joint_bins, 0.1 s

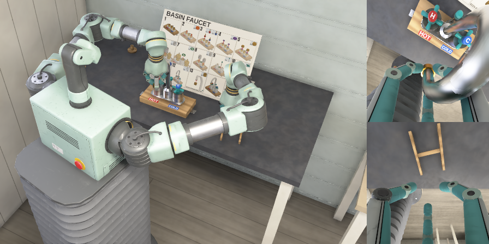R joints 105 41 -113 92 -107 92 -51, 540 -261 979, 0 0 -100, -33 -95 0, 50, tips 0 -32 146, 29 17 146, -29 17 146. L joints 96 22 -87 105 -132 121 23, 479 70 1029, 10 9 -99, 95 -32 7, 21, tips 0 19 146, 16 -9 146, -15 -9 145. Torso joints 385. Base. Camera -598 -828 2205, 58 40 -71, 60 -80 3

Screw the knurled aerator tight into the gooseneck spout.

128 128 128 128 128 128 128 90 128 128 128 128 128 128 128 128 128 128 128 128 128 128 128 128 10 128 128 128 128 128 128 128 128 128 128 128 128 128
